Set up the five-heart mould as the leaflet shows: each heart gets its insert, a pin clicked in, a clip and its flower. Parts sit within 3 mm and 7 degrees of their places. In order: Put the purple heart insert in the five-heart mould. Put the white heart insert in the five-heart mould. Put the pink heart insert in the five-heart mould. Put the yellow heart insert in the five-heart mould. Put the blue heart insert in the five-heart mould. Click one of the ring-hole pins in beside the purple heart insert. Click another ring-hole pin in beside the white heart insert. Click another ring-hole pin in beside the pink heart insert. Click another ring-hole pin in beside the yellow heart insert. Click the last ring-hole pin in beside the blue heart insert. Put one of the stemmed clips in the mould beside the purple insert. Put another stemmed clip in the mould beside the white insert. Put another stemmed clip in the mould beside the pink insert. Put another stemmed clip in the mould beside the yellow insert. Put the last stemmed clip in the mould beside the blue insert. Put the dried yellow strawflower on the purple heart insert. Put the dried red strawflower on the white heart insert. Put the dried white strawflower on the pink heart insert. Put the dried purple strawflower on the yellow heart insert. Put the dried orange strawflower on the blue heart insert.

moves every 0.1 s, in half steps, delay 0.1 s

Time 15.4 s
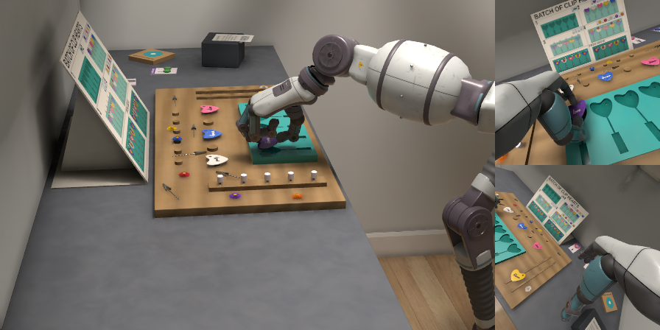C524 R501609789499600499412499453119t521486652i530630654m506630655e599478835 L516669650492596526598504517016t524468634i526418635m508445585e648630586

hold
L500500500
hold
L500502500500498500500
L500508500500494500500
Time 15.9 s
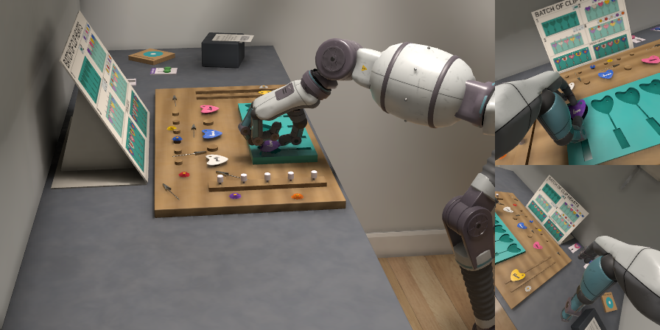C524 R501609789499600499412499453119t521486652i530630654m506630655e599478835 L517669650492596526598503518016t524468634i526418635m508445585e649630586

L503512500500494500500
L503512500
L500508500
hold
L500502500
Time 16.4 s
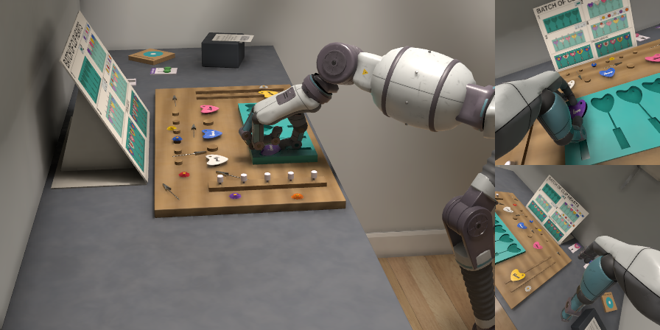C524 R501609789499600499412499453119t521486652i530630654m506630655e599478835 L517672650491596526598503520016t524468634i526418635m508445585e649632586

hold
hold
Lt500499499i500502500
Lt501500500i500501500
Lt500501500i500499500
hold
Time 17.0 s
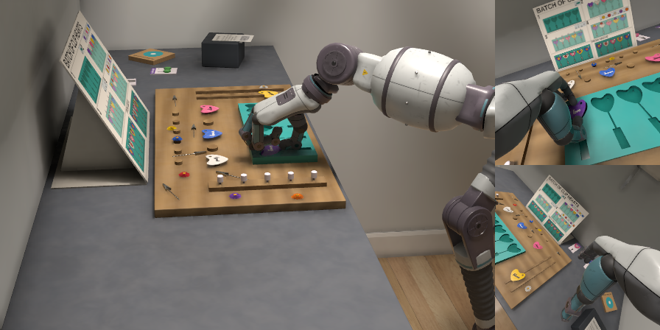C524 R501609789499600499412499453119t521486652i530630654m506630655e599478835 L517672650491596526598503520016t525468634i526418635m508445585e649632586

Lt500502500i500498500
Lt500502500i500498500
Lt500505500i499494500m500500501
Lt500506500i499492500m500500504
Lm500500506
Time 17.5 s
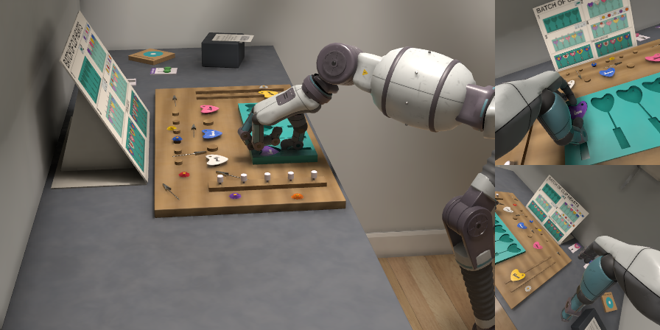C524 R501609789499600499412499453119t521486652i530630654m506630655e599478835 L517672650491596526598503520023t525473634i526413635m508445586e649632586

Li499497500m500500505
Lm500500503
Lm500500502
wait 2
L500494500i500499500
L497488500
